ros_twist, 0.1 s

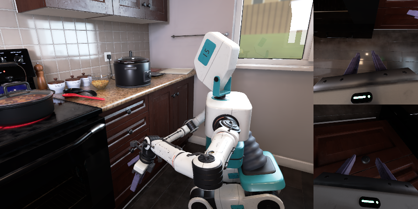R 627 -43 409, 76 9 -64, 26 86 43, 79. L 443 341 580, 37 -5 -93, -13 -99 0, 45. Base. Camera 116 1051 1226, 27 -91 -31, -96 -27 -3

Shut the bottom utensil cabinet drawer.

right_twist: {linear: {x: -0.099, y: -0.013, z: 0.079}, angular: {x: 0.00, y: 0.00, z: 0.00}}
right_gripper: {position: 0.079}
left_twist: {linear: {x: 0.000, y: 0.000, z: 0.000}, angular: {x: 0.00, y: 0.00, z: 0.00}}
left_gripper: {position: 0.045}
cmd_vel: {linear: {x: 0.000, y: 0.000}, angular: {z: 0.00}}
